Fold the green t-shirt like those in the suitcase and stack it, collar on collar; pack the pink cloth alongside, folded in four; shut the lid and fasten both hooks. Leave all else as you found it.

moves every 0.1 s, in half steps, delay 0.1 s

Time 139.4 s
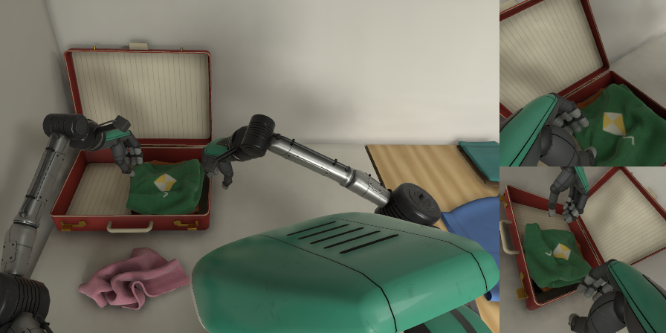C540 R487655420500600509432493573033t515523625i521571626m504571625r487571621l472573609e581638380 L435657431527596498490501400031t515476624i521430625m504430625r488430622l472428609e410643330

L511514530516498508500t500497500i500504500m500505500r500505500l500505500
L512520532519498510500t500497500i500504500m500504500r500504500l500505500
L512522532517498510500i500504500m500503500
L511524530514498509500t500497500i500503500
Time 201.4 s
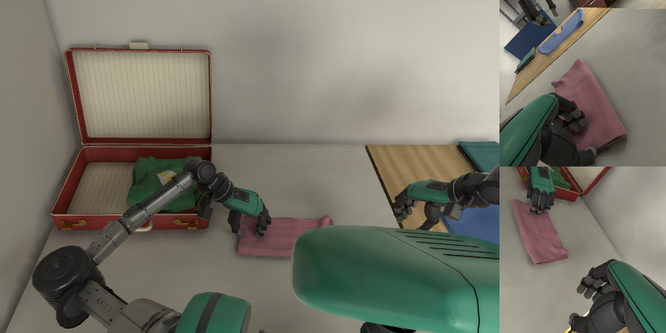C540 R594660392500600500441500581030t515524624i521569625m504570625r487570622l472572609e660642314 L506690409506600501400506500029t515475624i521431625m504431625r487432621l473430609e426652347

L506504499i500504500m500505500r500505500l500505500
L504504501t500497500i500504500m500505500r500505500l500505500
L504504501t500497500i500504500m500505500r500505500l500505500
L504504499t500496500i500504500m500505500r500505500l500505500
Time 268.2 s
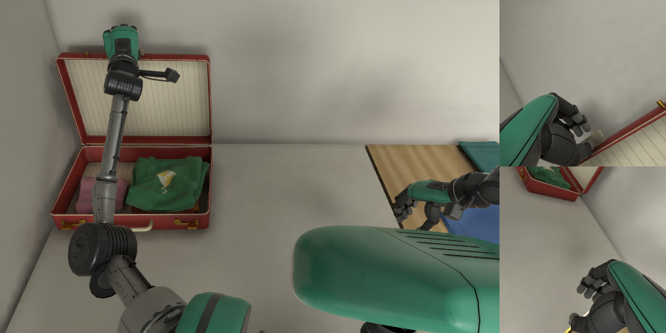C540 R594660392500600500441500581030t515524624i521569625m504570625r487570622l472572609e660642314 L430605483479553582508585447013t515467624i521439626m504439625r487439622l472437609e437647361

L499506471490504500500
L501506469487504499500
L501508469487504499500t500511502
L501508469487506499500
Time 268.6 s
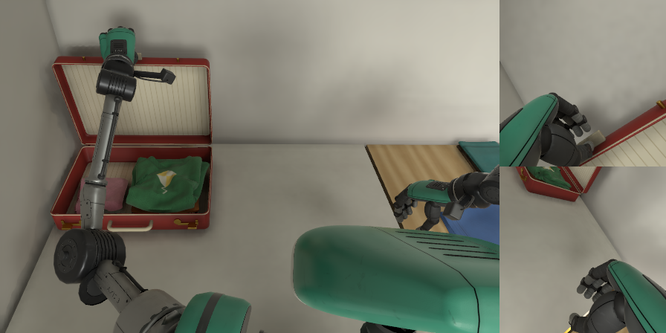C540 R594660392500600500441500581030t515524624i521569625m504570625r487570622l472572609e660642314 L430605476482559579507581442014t515468624i521439626m504439625r487439622l472437609e433647357

L501510469487506499500t501510502
L501510469489504498500
L501512469489504498500t501509502
L501512471489504498500
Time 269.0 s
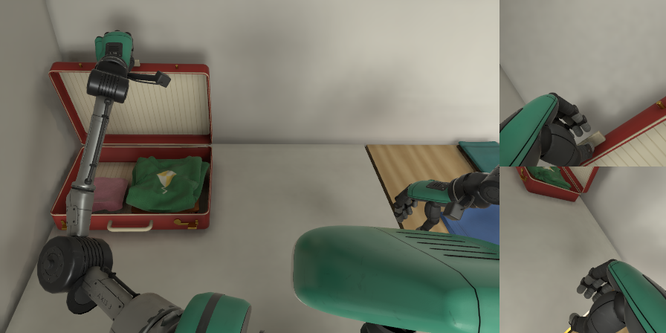C540 R594660392500600500441500581030t515524624i521569625m504570625r487570622l472572609e660642314 L431605469485564575506577436015t515469624i521439626m504439625r487439622l472437609e429646352

L501514471490504500500t501508502
L501514471490506500500
L501516471490506500500t501507501e477486466
L501516471491504498500t501506501e477484464
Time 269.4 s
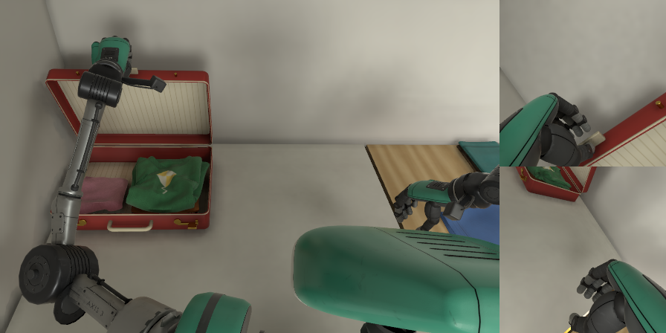C540 R594660392500600500441500581030t515524624i521569625m504570625r487570622l472572609e660642314 L431607462487568572504573431016t515470625i521439626m504439625r487439622l472437609e424644346

L501516471491504498500t501505501e476480461
L502516475492504500500e481484465
L501512479494504499500t501503501
L503510485t501502501
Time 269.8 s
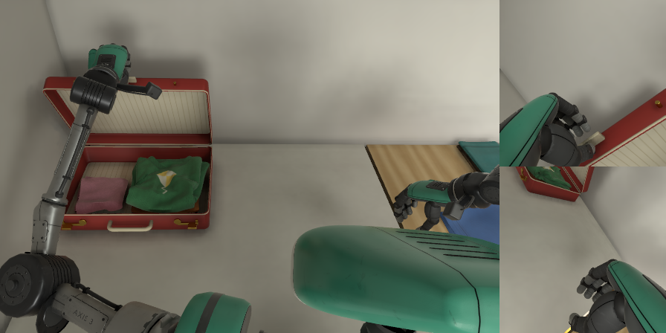C540 R594660392500600500441500581030t515524624i521569625m504570625r487570622l472572609e660642314 L431609456489572569502569428017t515471625i521439626m504439625r487439622l472437609e420640339

L502510489496502501500
L501506496t501500500
hold
Lt502500500
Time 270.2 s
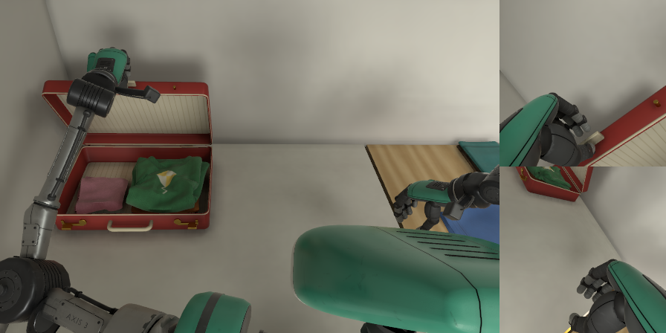C540 R594660392500600500441500581030t515524624i521569625m504570625r487570622l472572609e660642314 L431610454490573567501568427015t515470625i521439626m504439625r487439622l472437609e418638335

Lt502500500
Lt502502500i500497500m500498500r500497500l500498500
L501500498t501509500i500492500m500492500r500492500l500492500
L501500494t501516499i500487500m500487500r500487500l500488500
L499502488t501523499i500484500m500485500r500488500l500487500
L501506485500502500500t501520498m500489500r500489500l500490500
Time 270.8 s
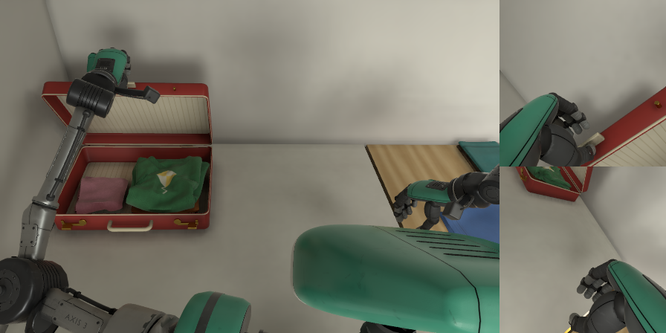C540 R594660393500600500441500581030t515524624i521569625m504570625r487570622l472572609e660642314 L431610453490573567501568427028t515475625i521432626m504432625r487431622l472429609e417637333

L502508481t501516499l500493500e486458452
L503512477500502500500e490446441
L502516473t501503500e494446440
L503518470500502500500t500497500
